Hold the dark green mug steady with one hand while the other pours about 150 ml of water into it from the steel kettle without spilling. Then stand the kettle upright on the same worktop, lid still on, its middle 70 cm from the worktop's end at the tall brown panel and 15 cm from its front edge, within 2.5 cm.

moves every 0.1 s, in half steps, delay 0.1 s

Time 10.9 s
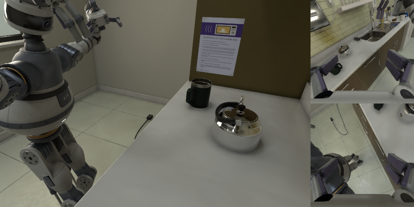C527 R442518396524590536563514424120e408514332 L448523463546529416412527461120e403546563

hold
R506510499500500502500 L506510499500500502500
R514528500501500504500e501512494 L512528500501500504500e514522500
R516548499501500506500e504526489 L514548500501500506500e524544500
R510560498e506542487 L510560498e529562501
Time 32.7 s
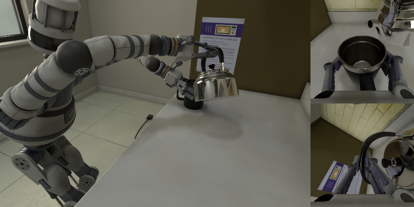C527 R554537432597512523501586448012e448531374 L547585451584541464461500408089e461557528

hold
hold
hold
hold
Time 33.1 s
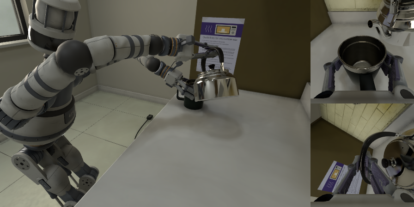C527 R554537432597512523501586448012e448531374 L547585451584541464461500408089e461557528

hold
hold
hold
hold
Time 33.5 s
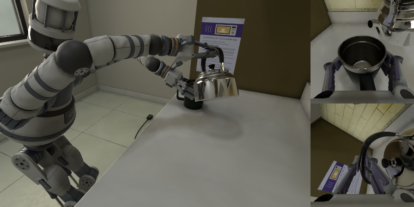C527 R554537432597512523501586448012e448531374 L547585451584541464461500408089e461557528

R495498509487500494500
R493500519476500492500
R492500526470500491500
R492498522472500493500
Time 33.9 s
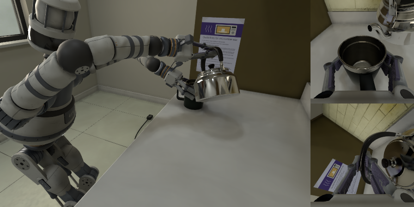C527 R553538435597511521504579439012e448530377 L547585451584541464461500408089e461557528

R494498513481500493500
hold
R498496500494500499500
R498496498494500499500
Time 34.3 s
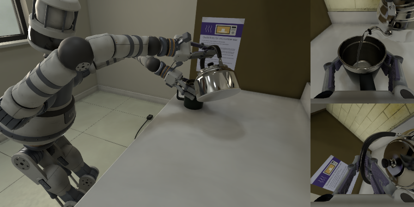C527 R552538437597510521506575435012e447529379 L547585451584541464461500408089e461557528

hold
hold
hold
hold
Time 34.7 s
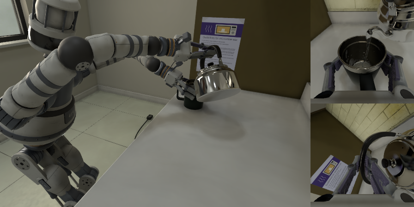C527 R552538437597510521506575434012e447529379 L547585451584541464461500408089e461557528

hold
hold
hold
R498496500493500497500
